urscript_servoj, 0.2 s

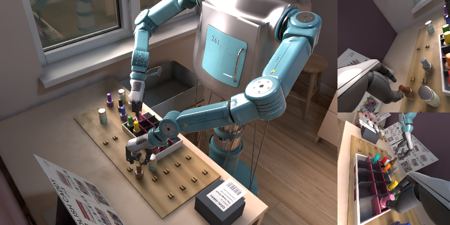R joints 29 49 -55 113 38 -48 16, 415 -165 86, 4 3 -100, 76 65 5, 5, tips 15 33 124, 15 61 125, 7 45 63. L joints 79 22 -107 71 67 -26 24, 576 67 105, 4 -3 -100, -77 64 -5, 17, tips 15 -24 125, 15 -69 126, 6 -43 74. Torso joints 397. Base. Camera 947 677 922, -49 -59 -64, -78 63 1
servoj([0.5099, 0.8625, -0.9576, 1.9771, 0.6593, -0.8412, 0.2793]) # right
rq_move(241) # right
set_thumb([0.015, 0.033, 0.124]) # right
set_index([0.015, 0.061, 0.125]) # right
set_middle([0.007, 0.045, 0.063]) # right
servoj([1.3865, 0.3918, -1.8714, 1.2354, 1.1748, -0.4564, 0.4252]) # left
rq_move(211) # left
set_thumb([0.015, -0.024, 0.125]) # left
set_index([0.015, -0.069, 0.126]) # left
set_middle([0.006, -0.043, 0.074]) # left
set_torso([0.397])
set_base([0.000, 0.000, 0.0000])

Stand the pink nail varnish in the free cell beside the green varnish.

servoj([0.5068, 0.8604, -0.9588, 1.9709, 0.6562, -0.8356, 0.2776]) # right
rq_move(255) # right
set_thumb([0.015, 0.039, 0.123]) # right
set_index([0.016, 0.056, 0.124]) # right
